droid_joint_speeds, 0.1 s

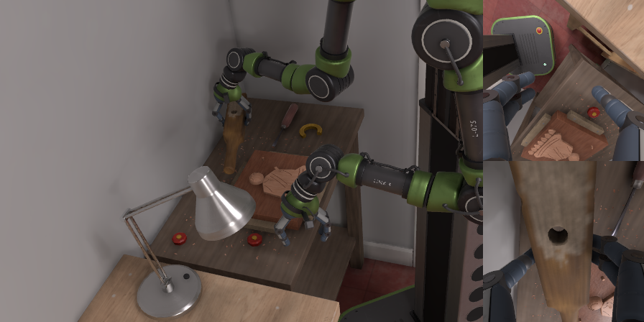R joints 62 5 85 26 -62 133, 334 -604 111, -4 3 -100, -93 36 5, 57, tips 0 -38 145, 12 36 147, -12 36 147. L joints -44 -19 116 -23 -64 -141, 336 26 160, -1 -1 -100, 99 -17 -1, 75, tips 0 47 145, 12 -45 147, -12 -45 146. Torso joints 827. Base. Camera 631 1034 1275, -14 -77 -63, -94 30 -16

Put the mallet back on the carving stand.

[0.25, 0.24, -0.44, 0.00, 0.38, 0.12, 0.67, 0.000, 0.000, 0.000, 0.000, 0.000, 0.000, 0.000, 0.000, 0.000, 0.01, 0.00, 0.00, 0.00, 0.00, -0.01, 0.41, 0.000, 0.000, 0.000, 0.000, 0.000, 0.000, 0.000, 0.000, 0.000, 0.000, 0.000, 0.000, 0.00]
